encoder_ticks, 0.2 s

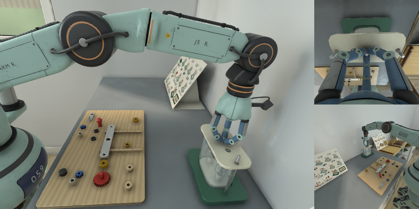R joints 4 59 35 0 82 118, 687 -45 167, -1 0 -100, -53 -85 0, 5, tips 0 -11 146, 10 5 146, -9 5 145. Torso joints 313. Base. Camera 442 -410 492, 9 86 -49, 100 -8 4
2091,2717,2448,2052,2976,3390,5,0,-11,146,10,5,146,-9,5,145,313,0,0,2048

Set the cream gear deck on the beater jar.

2091,2718,2457,2052,2965,3390,0,0,-2,142,1,-2,140,0,0,140,313,0,0,2048
